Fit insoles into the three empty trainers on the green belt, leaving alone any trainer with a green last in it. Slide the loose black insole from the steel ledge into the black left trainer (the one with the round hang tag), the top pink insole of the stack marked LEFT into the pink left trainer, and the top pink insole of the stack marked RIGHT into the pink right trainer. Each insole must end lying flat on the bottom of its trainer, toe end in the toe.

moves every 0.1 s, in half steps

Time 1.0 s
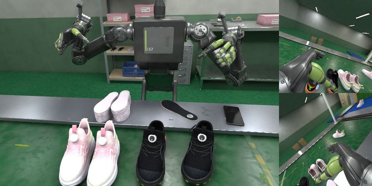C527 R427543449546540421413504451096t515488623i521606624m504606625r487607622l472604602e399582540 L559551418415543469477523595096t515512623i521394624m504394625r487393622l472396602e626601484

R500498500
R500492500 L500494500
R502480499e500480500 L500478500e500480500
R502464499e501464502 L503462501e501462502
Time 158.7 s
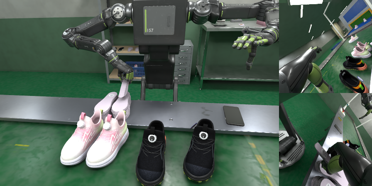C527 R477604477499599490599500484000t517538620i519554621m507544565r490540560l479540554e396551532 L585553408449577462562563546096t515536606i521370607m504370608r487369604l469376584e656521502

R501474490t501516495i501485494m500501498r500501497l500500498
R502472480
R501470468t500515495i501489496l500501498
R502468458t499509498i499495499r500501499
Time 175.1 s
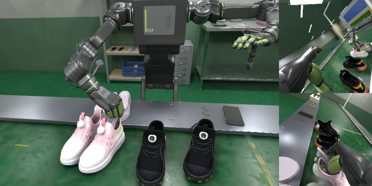C527 R471601402511597521588500453004t516532623i516558624m506543572r490540565l479539558e431558474 L585554408449577462562563546096t515536606i521370607m504370608r487369604l469376584e656520503

Rt502524491i503477490m500500497l501500497
Rt501512497i502490497m500500497r500500497
Rt500506499m500500497r500500497l501501498
R498496504t501507499i502492498m500500497l500500498
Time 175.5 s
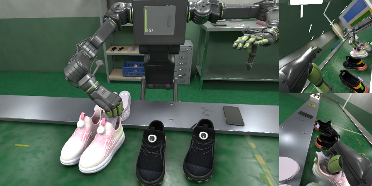C527 R471601402511597521588500453000t516540621i517553622m507544568r490540561l479540555e431558474 L585554408449577462562563546096t515536606i521370607m504370608r487369604l469376584e656520503

Rt501506498i501491497m500500497r500500497l500500498
Rt501501501i500496500m500500497l500500498
Rt500500501i499498500m500500497r500501497l500501498
Rt500500501i500499500m500500497l500501498
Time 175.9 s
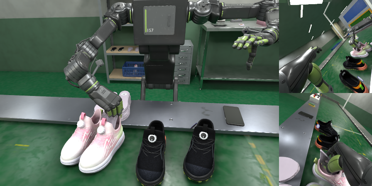C527 R471600402511597521588500453000t515537623i517554624m507544565r490540558l479540553e431558474 L585553408449577462562563546096t515536606i521370607m504370608r487369604l469376584e656520503

R502494506t501501500i500499500m500501498
R504488514t501500501i500500501m500501500r499502500
R505484518t500499501m500500502r499501501l500500501
R506484520t499499500i499502500m500500503r500501502l500500502
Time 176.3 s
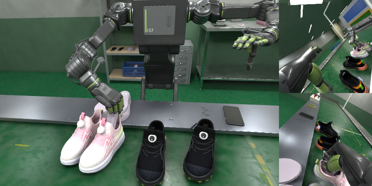C527 R472598404511597521588500453000t516537624i517554625m507544565r490542558l478541553e429559475 L585554408449577462562563546096t515536606i521370607m504370608r487369604l469376584e656520503

R507484519t500501500m500499503r500500502
R506484517t499497501i499506501m500499506r500499504l500499504
R502490511
hold
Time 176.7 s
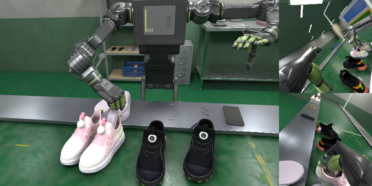C527 R474596407511597521588500453002t515535624i516560625m507543570r490541562l478540557e427559477 L585553408449577462562563546096t515536606i521370607m504370608r487369604l469376584e656520503

Rt500498500m499500503r500500502l500500502
Rm499500503r500500502
Rt500493500i499506500m499500504r500500502l501500502
R497496502t500489500i499511500m500501504r500500502
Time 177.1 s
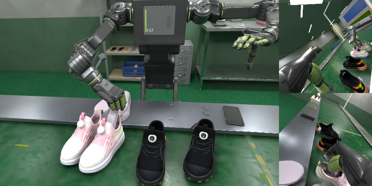C527 R474596407511597521588500453008t515530624i515563625m506543574r490541564l478540559e427559477 L585554408449577462562563546096t515536606i521370607m504370608r487369604l469376584e656520503

R496494500500498500500
R494488494l500499501
R493482488m500500499
R491478486i500501500
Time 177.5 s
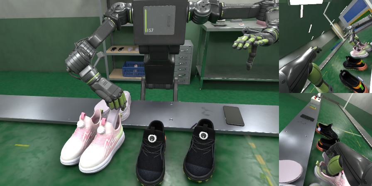C527 R472593405511597521589500454020t515523624i515571625m506544576r490541565l478539560e428558476 L585554408449577462562563546096t515536606i521370607m504370608r487369604l469376584e656520503

R491480489
R494486494m500500499
hold
hold
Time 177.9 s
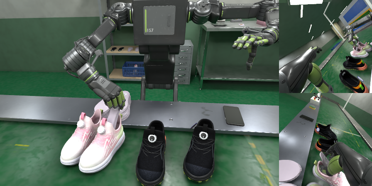C527 R472591403511597522589500454020t515522624i515571626m506544575r490541565l478539560e428556474 L585554408449577462562563546096t515536606i521370607m504370608r487369604l469376584e656520503

Rt500493500i500507500
Rt500486500i500514500
hold
hold
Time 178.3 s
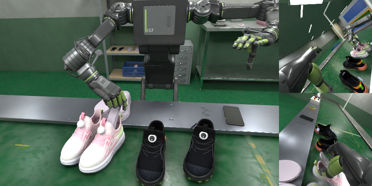C527 R472591403511597521589500454039t515510624i515584626m506544574r490541565l478539560e428556474 L585554408449577462562563546096t515536606i521370607m504370608r487369604l469376584e656520503

hold
hold
R497502499
R494514494502500499500
R493524488503500498500
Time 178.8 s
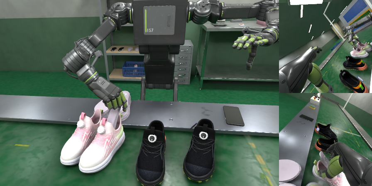C527 R471592403511597522589500454041t515508624i515585626m506544574r490541565l478539560e429556473 L585553408449577462562563546096t515536606i521370607m504370608r487369604l469376584e656520503

R492530484505500497500
R492528484
hold
R497502499
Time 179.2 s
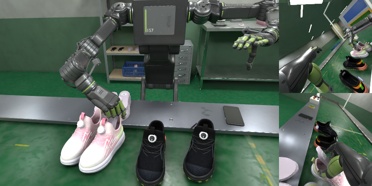C527 R470598399513596525589500454041t515508624i515585626m506544574r490541565l478539560e434555470 L585554408449577462562563546096t515536606i521370607m504370608r487369604l469376584e656520503

R498498504
R498498504
R497494502t500505500i500495500
R496476493
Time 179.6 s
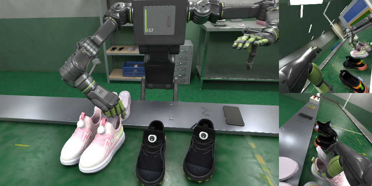C527 R470598399512596524589500454040t515509624i515584626m506544574r490541565l478539560e433555470 L585553408449577462562563546096t515536606i521370607m504370608r487369604l469376584e656520503

R495462489498500501500t500505500
R496470493t500504500i500495500
R496490500498500501500t500503500
Rt500499500i500499500
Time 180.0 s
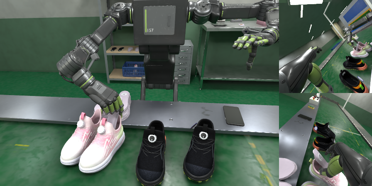C527 R469593397512597523589500454031t515515624i515578626m506544574r490541565l478539560e434553469 L585554408449577462562563546096t515536606i521370607m504370608r487369604l469376584e656520503

Rt500504500i500495500m500500499l501501499
R499498503t500505500i500494500m500499500l501500500
Rt500512500i500488500
Rt500511500i500487500
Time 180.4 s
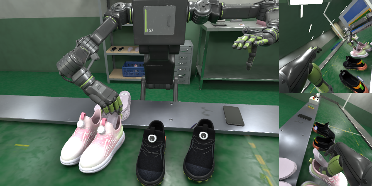C527 R469593397512597523589500454022t515520624i515571626m506543574r490541566l479539560e434553469 L585554408449577462562563546096t515536606i521370607m504370608r487369604l469376584e656520503

Rt500511500i501487500
Rt500511500i500493500m500501500
Rt500503500i500497499
Rt501501499i501496498m500500498r500500499l500501498
